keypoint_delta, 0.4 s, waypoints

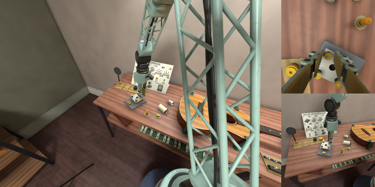R 15 568 609, 0 100 0, -56 0 -83, 35. Base. Head -5 42. Camera 653, 0 67 74, 100 0 0

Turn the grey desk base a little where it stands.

R500480500522499533478499467 B500500500
